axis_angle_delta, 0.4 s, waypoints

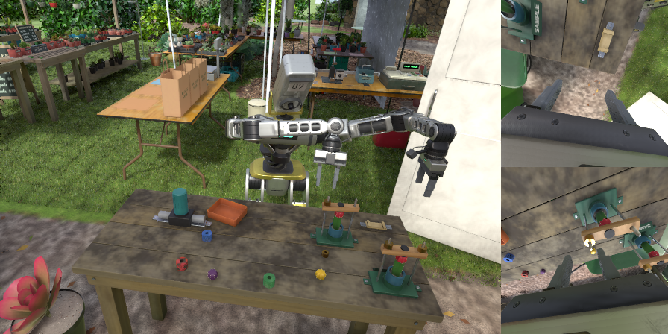R 430 134 1033, 35 -7 -93, 20 98 0, 47. L 436 479 1043, 0 0 -100, -99 10 0, 80. Base. Camera 1429 -132 1641, -88 -1 -48, -3 100 3

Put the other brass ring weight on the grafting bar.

right position: 0.8 -2.7 -1.0; rotation: 0.18 0.52 -0.83 17.5
left position: 0.0 0.0 0.0
base: 0.0 0.0 0.0
